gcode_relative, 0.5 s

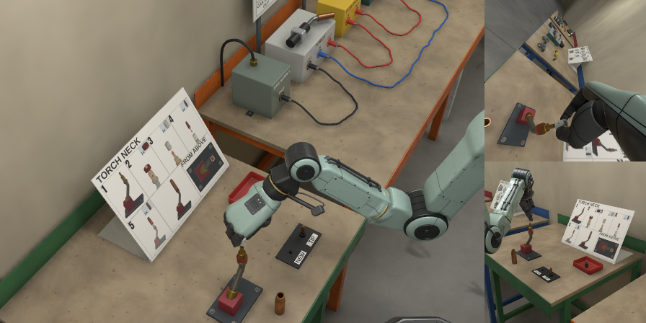R 552 298 238, 29 -8 -95, 39 92 5, 5, tips 20 38 148, 21 70 151, 8 54 76, -13 52 67. Camera 101 1042 1434, 35 -59 -73, -87 -50 -2

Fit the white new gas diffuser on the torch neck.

G91 G1 X-0.1 Y1.2 Z-12.1 A0.9 B-0.4 C0.0 S0.0
